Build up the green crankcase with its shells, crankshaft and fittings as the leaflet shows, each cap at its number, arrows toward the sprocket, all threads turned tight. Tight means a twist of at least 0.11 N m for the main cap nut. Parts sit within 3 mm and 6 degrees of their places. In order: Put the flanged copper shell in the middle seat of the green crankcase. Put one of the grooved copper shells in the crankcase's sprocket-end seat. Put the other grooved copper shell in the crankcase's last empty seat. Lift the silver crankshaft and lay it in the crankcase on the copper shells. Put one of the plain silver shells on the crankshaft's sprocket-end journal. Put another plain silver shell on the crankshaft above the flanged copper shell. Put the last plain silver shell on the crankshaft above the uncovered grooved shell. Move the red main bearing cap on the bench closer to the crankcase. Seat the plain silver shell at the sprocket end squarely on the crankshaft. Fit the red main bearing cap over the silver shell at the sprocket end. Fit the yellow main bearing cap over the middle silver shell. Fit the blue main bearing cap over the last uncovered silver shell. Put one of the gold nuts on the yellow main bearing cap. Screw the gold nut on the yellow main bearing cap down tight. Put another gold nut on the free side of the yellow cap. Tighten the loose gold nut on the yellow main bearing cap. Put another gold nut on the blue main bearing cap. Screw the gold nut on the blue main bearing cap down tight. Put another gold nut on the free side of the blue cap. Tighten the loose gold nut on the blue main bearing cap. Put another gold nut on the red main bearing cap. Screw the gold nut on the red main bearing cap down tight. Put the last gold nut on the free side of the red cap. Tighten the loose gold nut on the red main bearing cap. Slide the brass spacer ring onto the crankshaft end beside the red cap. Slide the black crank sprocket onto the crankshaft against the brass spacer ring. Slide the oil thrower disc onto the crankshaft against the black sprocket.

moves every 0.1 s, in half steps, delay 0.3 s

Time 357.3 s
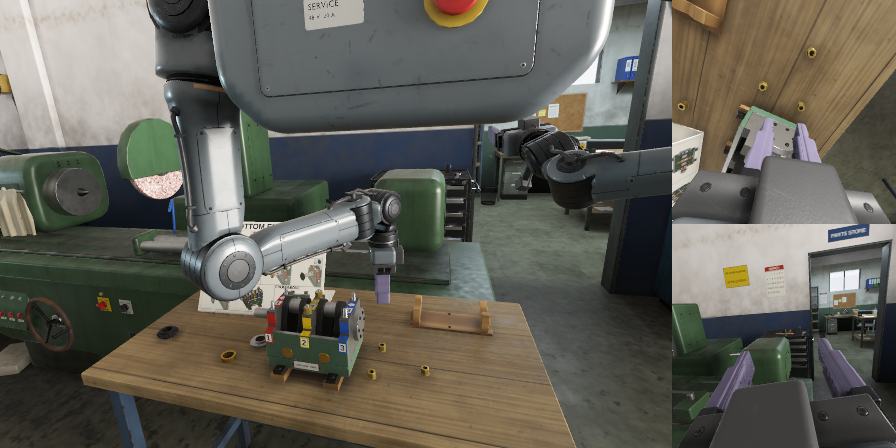C516 R601505464512481597598490486080e643510343 L523595430499600500513500401027e453544372

L549544476500422500500
L549558478500422500500
L547572478500428500500
L537586481500442500500
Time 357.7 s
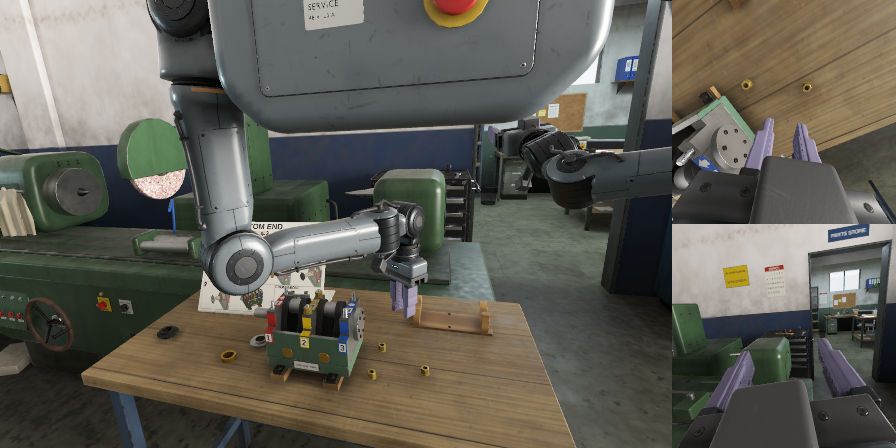C516 R601505464512481597598490486080e643510343 L534603425500600500568500427027e458544376

L524586487502460500500
L511570491502480500500
L503546496500494498500
L500520500
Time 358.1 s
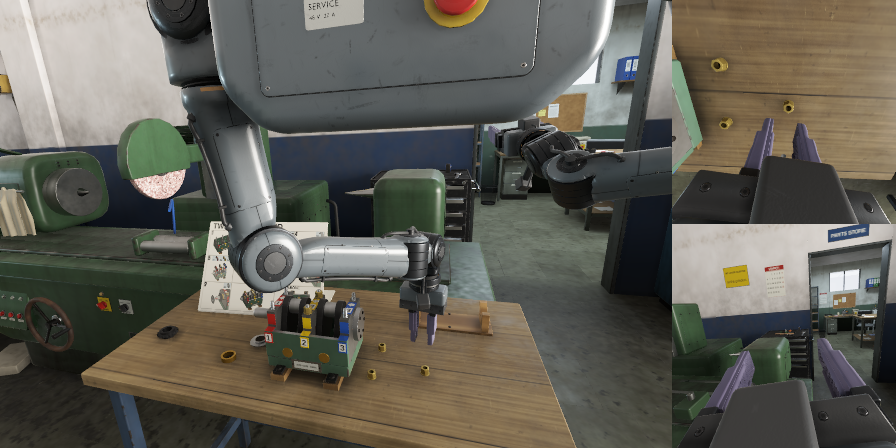C516 R601505464512481597598490486080e643510343 L542619421500600499592500461027e467543375

hold
hold
hold
L499512504500500500509
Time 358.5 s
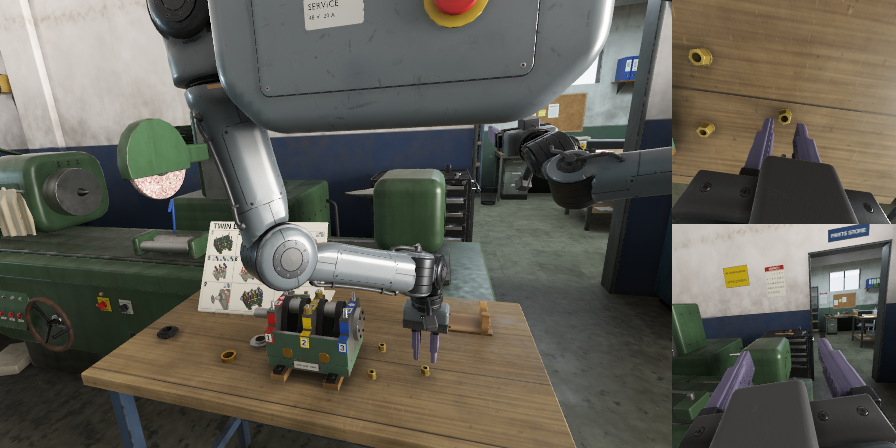C516 R601505464512481597599490486080e643510343 L543627421500600499594500466027e473542373

L501526506502498500500
L503532504
L500534500
L498530500e507498511
L500524500e502500512
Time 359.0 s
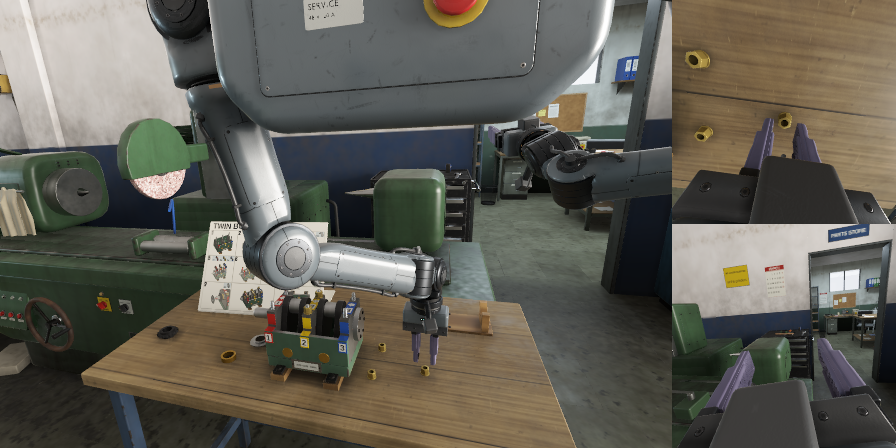C516 R601505464512481597598490486080e643510343 L543630422500600500594500467027e474542374

L500514502500500500500
hold
hold
hold
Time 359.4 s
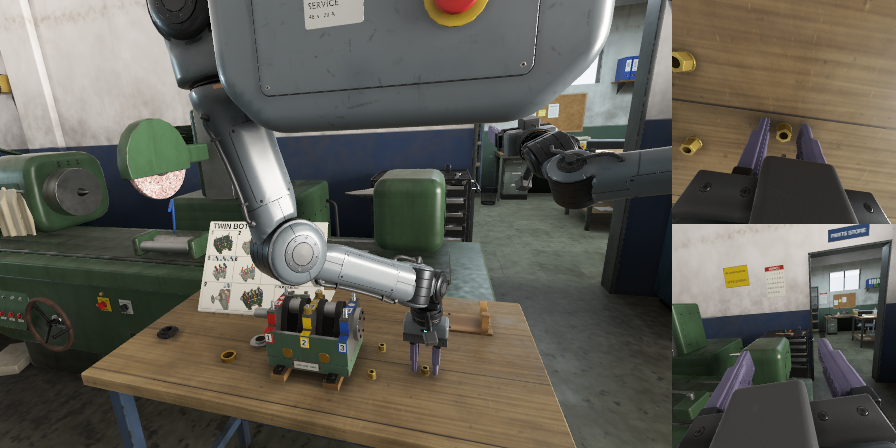C516 R601505464512481597598490486080e643509343 L543637422500600500594500467036e476541376

L498500500500500500464
hold
hold
hold
hold
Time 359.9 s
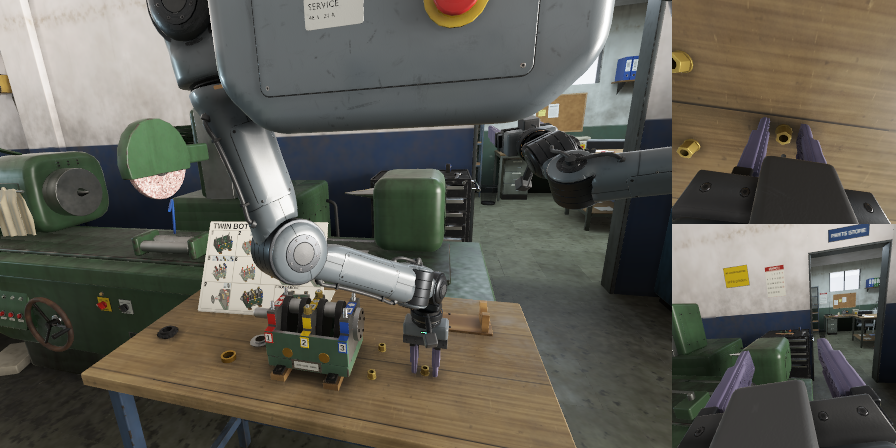C516 R601505464512481597599490486080e643510343 L543637422500600500594500467034e477541376

hold
L500496500
L500480500
L498458500500498500500
L489432507500490500500
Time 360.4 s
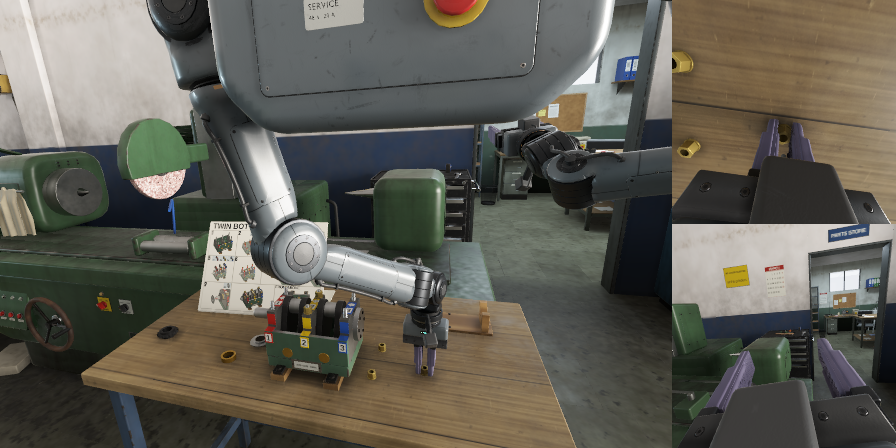C516 R601505464512481597599490486080e643510343 L543637422500600500594500467016e477541376

L474416517500480500500
L456414525500466502500
L446420529500456502500
L439426534500450500500
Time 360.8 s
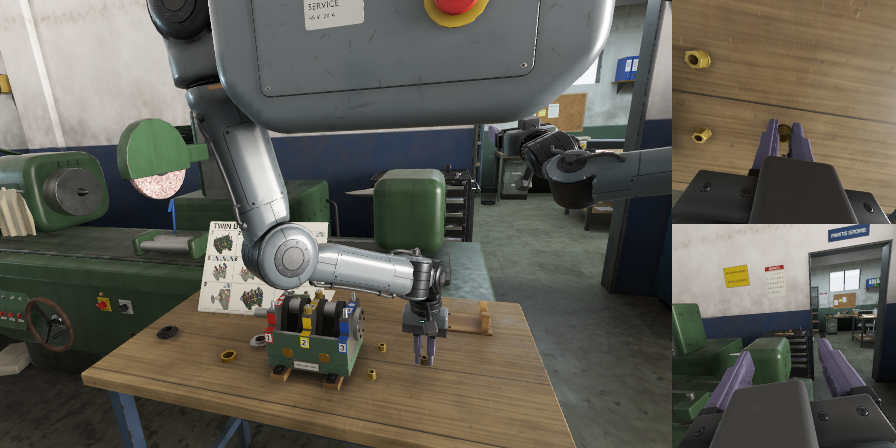C516 R601505464512481597599490486080e643509343 L542628422500600500595500470016e472542374

L433430536500446500500
L428436539500444502500
L426438543500440502500
L424442543500438502500
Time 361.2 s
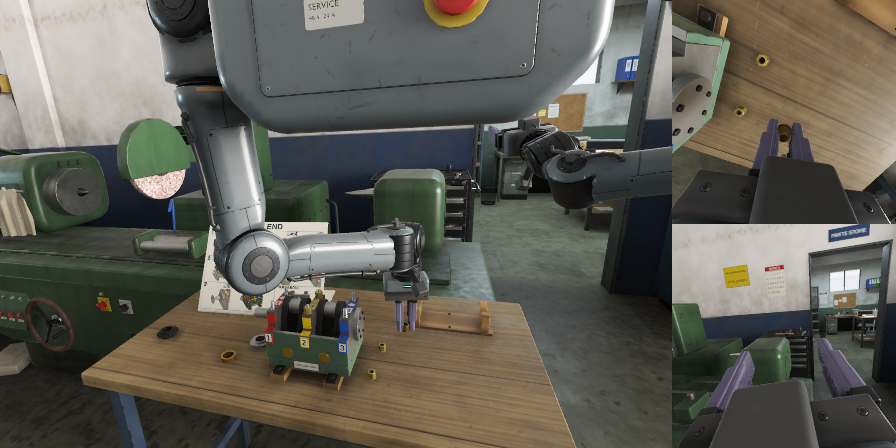C516 R601505464512481597599490486080e643509343 L531610428501600501600499501016e461544375

L424446541500440500500
L437460536500450500500
L452478528498462502500
L474500515500478502500
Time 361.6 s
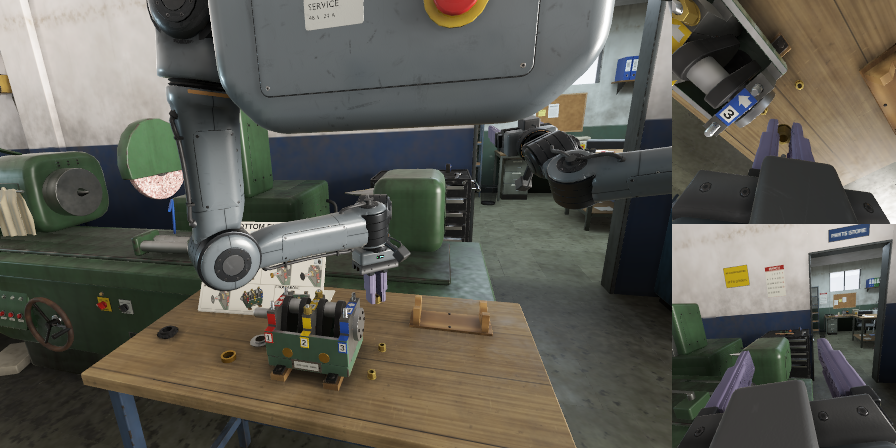C516 R601505464512481597599490486080e643509343 L512594438500600500587500549016e446543382

L489518507
L498518500
L500506500500500500500
hold
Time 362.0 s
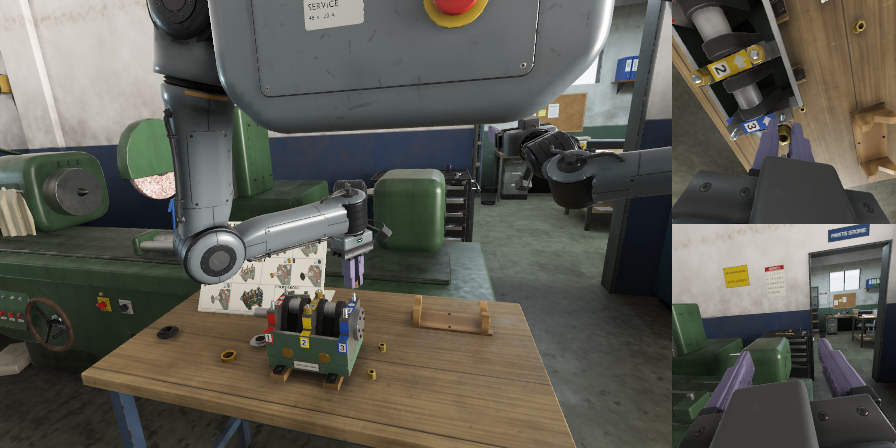C516 R601505464512481597599490486080e643509343 L504591443500600500573500568016e444542383

hold
hold
L502504498
L502506498
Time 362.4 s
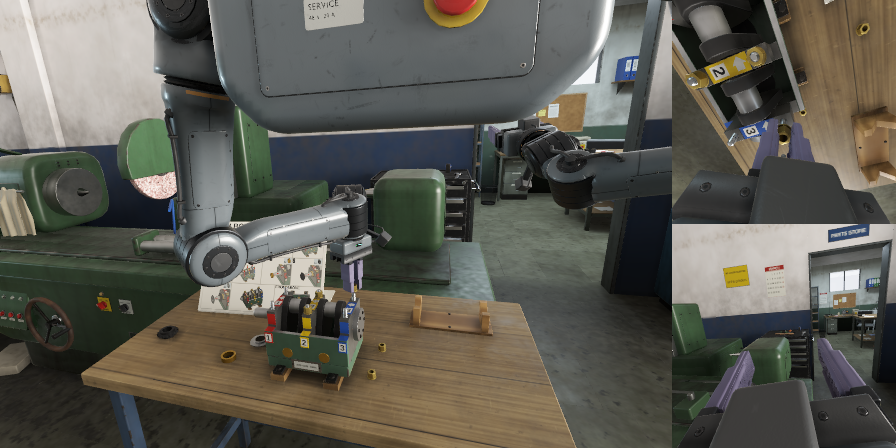C516 R601505464512481597599490486080e643509343 L503593443500600500573500568016e444542382

L500508498
L500510500
L500510500
L500508500
L500510500
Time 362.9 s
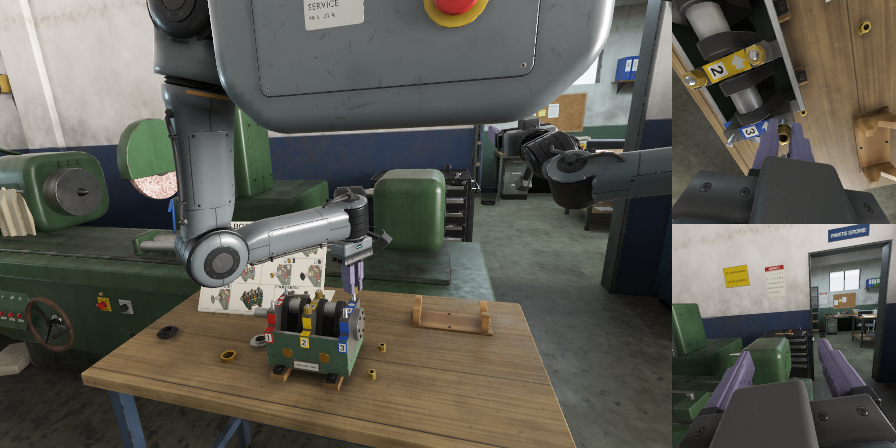C516 R601505464512481597599490486080e643510343 L504594443500600500573500568016e445543381

L500510498
L500510498
L502508500
hold
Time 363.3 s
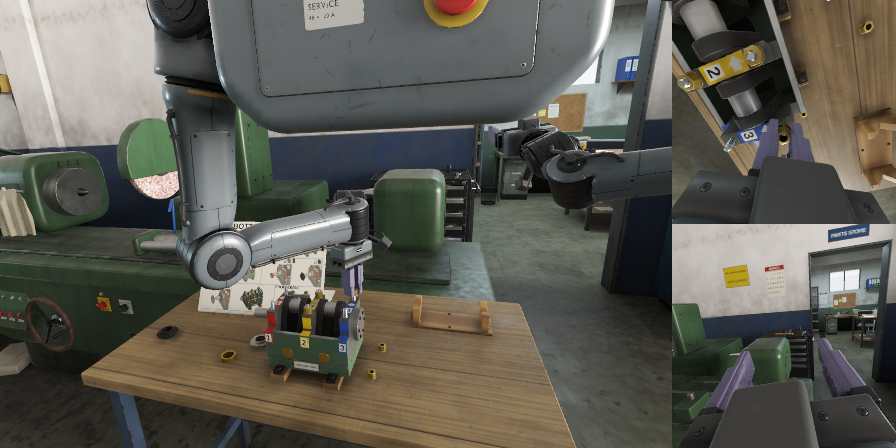C516 R601505464512481597599490486080e643510343 L504596443500600500573500568016e446543380

L502500498
hold
hold
L502500498500546500500
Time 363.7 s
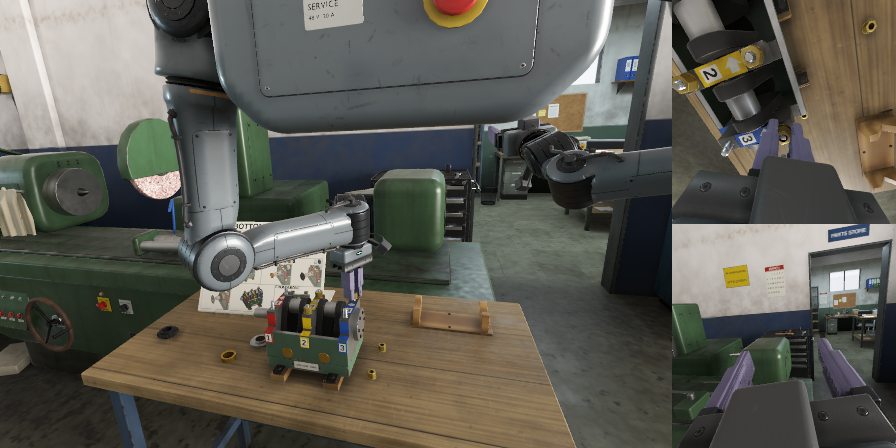C516 R601505464512481597599490486080e643510343 L503598443500600500573500568016e448543379

L502500498500592500500
L502500498498606500500
L502500498498608500500
L503500496498608500500
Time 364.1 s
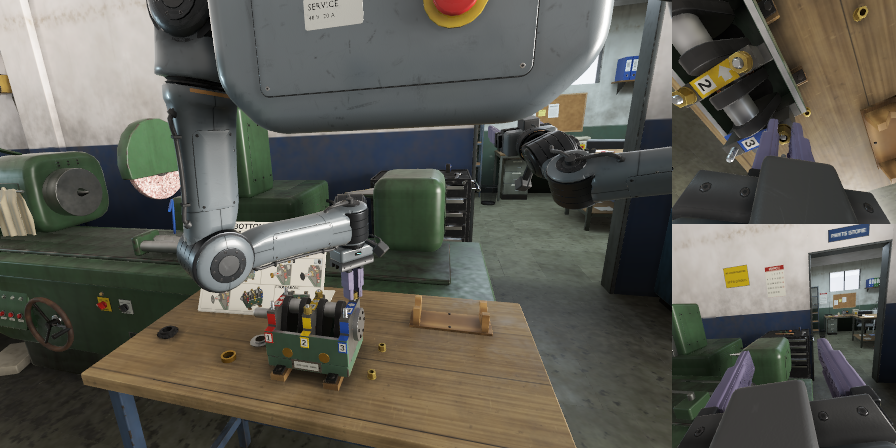C516 R601505464512481597599490486080e643510343 L504598443500600500587500549016e448543378

L503500496498608500500
L501500496498608500500
L501500496498608500500
L501500496498608500500
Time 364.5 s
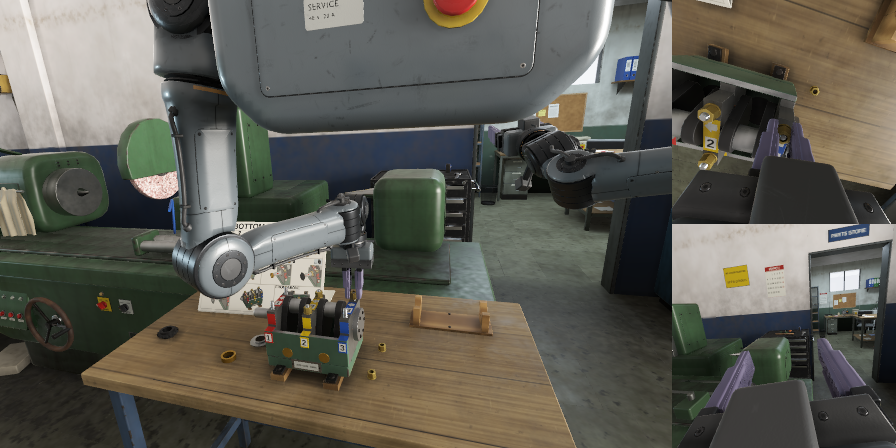C516 R601505464512481597599490486080e643510343 L504598443500600501595500470016e448543373

L499500496498608502500
L499500496498608502500
L498500498498608502500
L498500498498608502500
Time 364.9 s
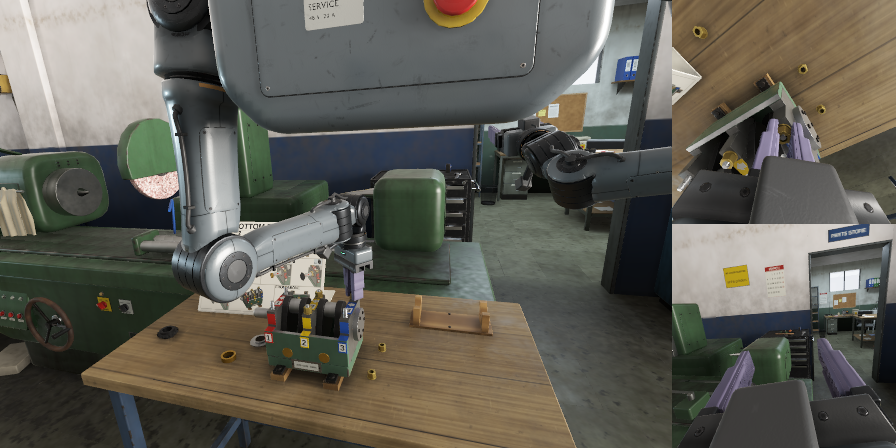C516 R601505464512481597598490486080e643509343 L504598443500600501533501405016e451543368

L498500498498608502500
L496500499498606502500
L496500499498606502500
L498500500498606502500
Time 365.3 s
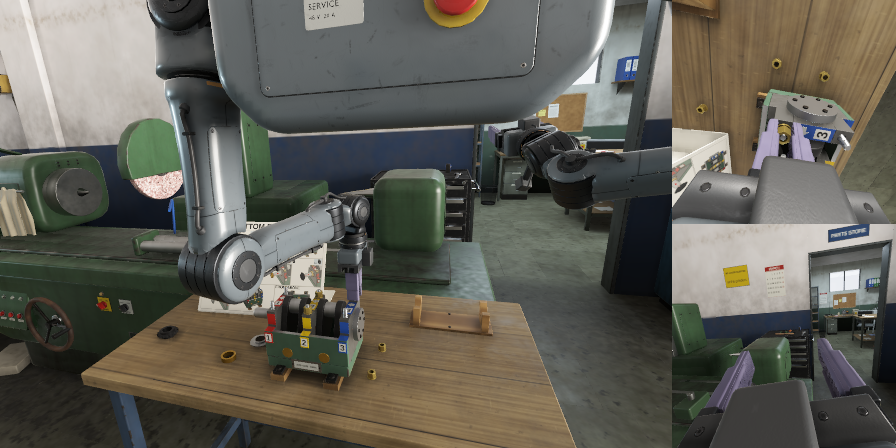C516 R601505464512481597598490486080e643510343 L504598442501600501452501412016e455543366

L498500502498606500500
L498500502498606500500
L498500502500606500500
L498500502500608500500
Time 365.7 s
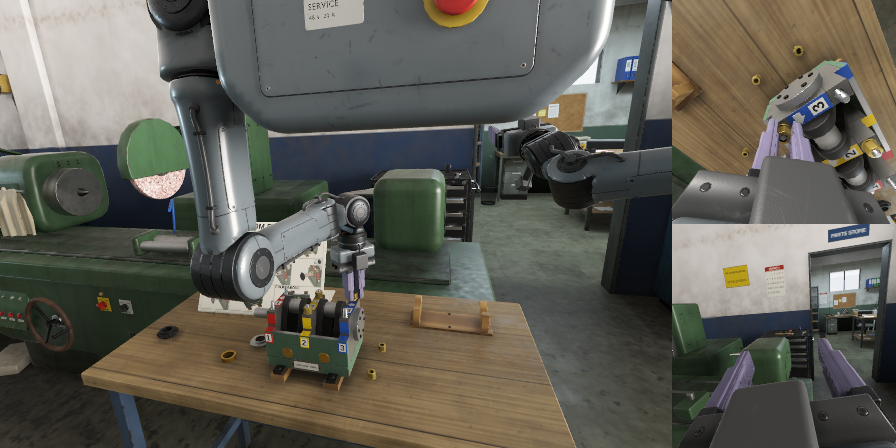C516 R601505464512481597599490486080e643510343 L504598442500600500403500476016e460543366

L500500502498608500500e521500509
L500500502498606500500
L500500502500598500500
L502500502500562500500
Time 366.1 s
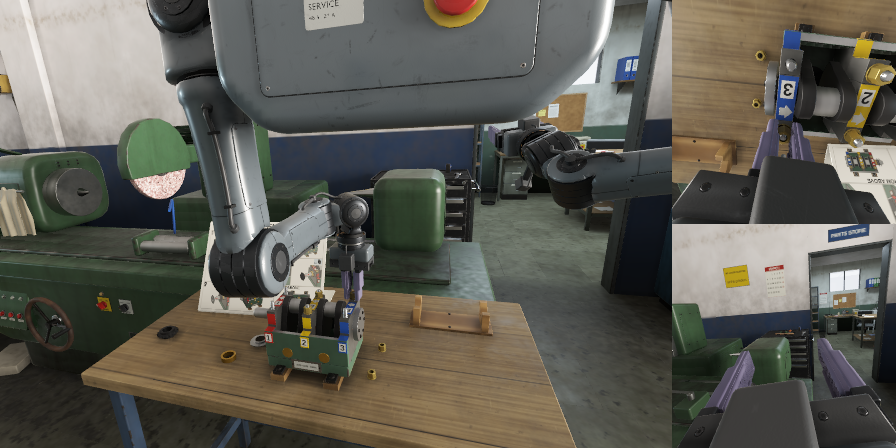C516 R601505464512481597598490486080e643510343 L504598442500600500411500546016e464543367

hold
hold
hold
L502500500500500500510
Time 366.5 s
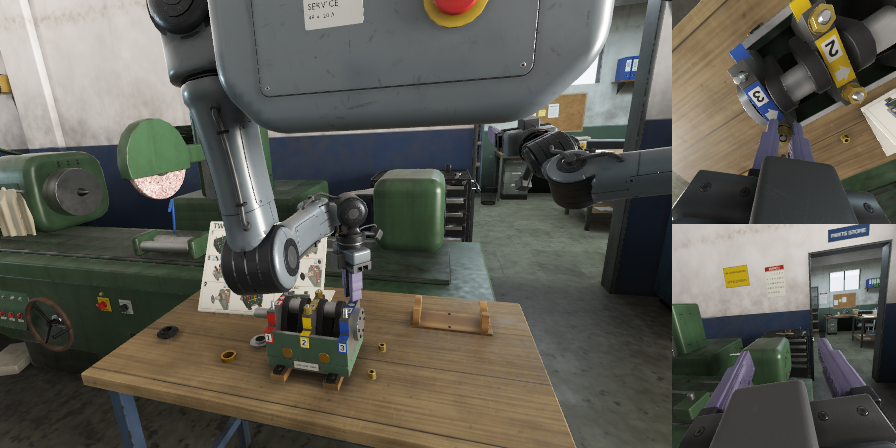C516 R601505464512481597599490486080e643509343 L503598442500600500452500587016e468543369

L502500500500500500509
hold
hold
hold
hold
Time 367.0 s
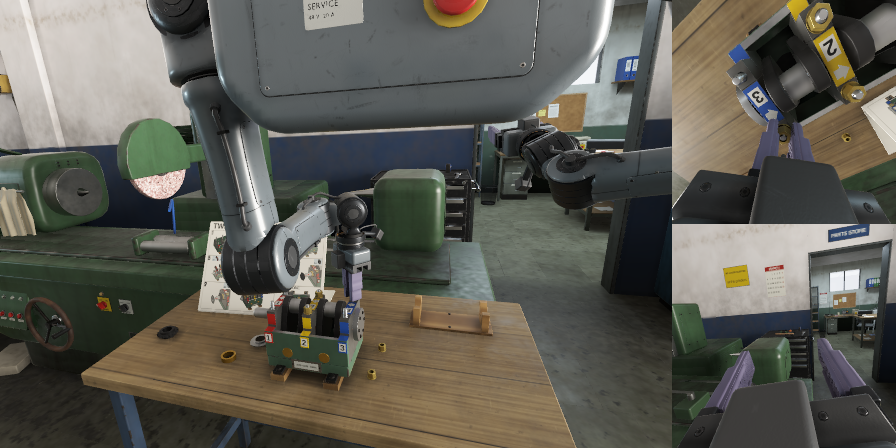C516 R601505464512481597599490486080e643509343 L503598442500600500452500588016e468543369

L500498502500472500500
L500496502500426500500
L500496500500396500500
L500498498500388500500
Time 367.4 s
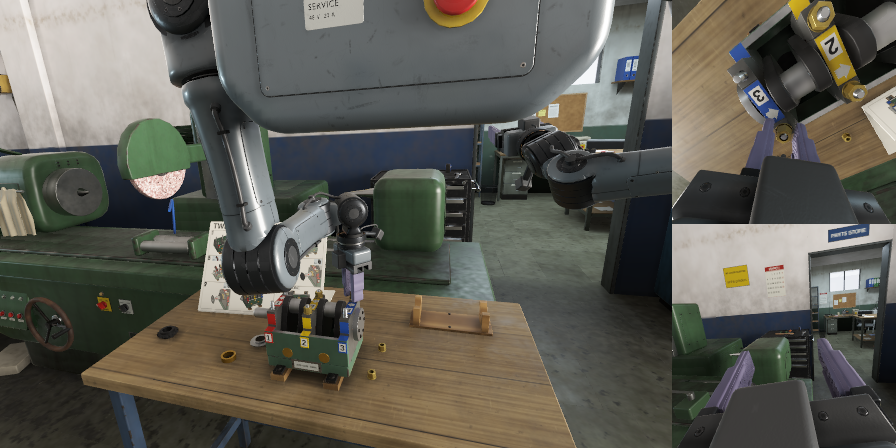C516 R601505464512481597599490486080e643509343 L504598442500600500449500586025e467543369

L500498498500388500500
L500500500502388500500
L500500502502388502500
L500500500500388502500
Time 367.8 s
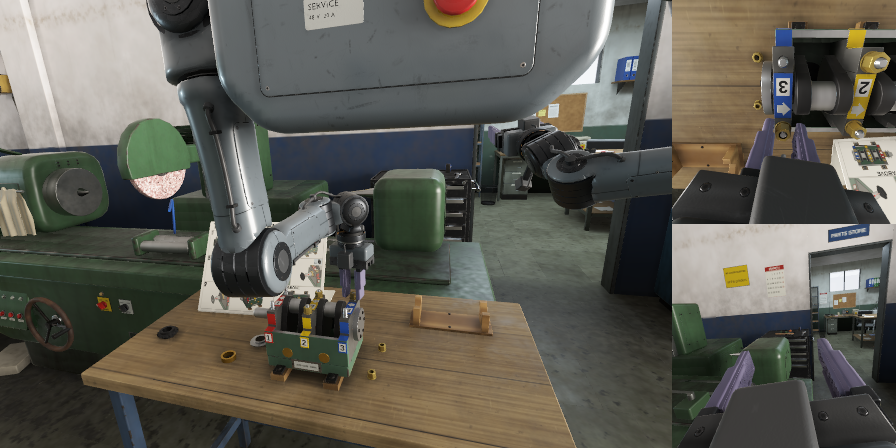C516 R601505464512481597599490486080e643509343 L504597442500600500407501536025e464543367

L502500500500386500500
L500500500502386500500
L498500500502388500500
L500500500502388500500
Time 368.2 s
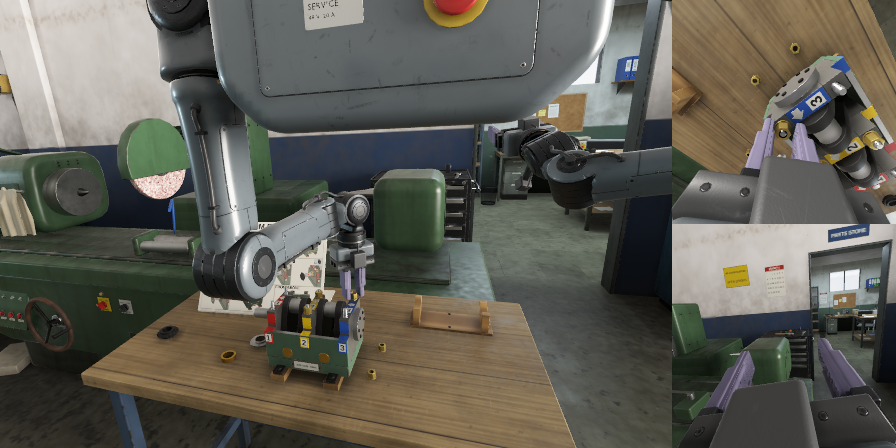C516 R601505464512481597599490486080e643509343 L504597443500600499412500452025e458543366

L502500500500386500500
L502498502500386500500
L500500502500388500500
L500500500502388502500
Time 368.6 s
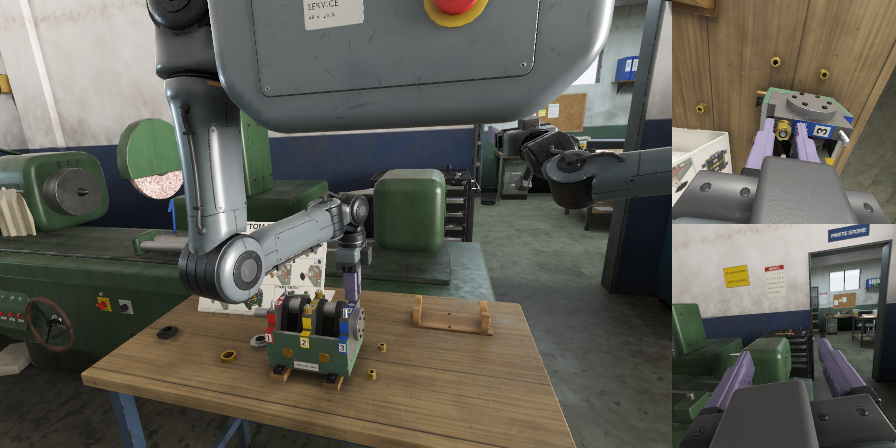C516 R601505464512481597599490486080e643509343 L504597442500600500491500400025e453543367

L500500498500388502500
L500500500500386500500
L500500500502386500500
L500500500502388500500
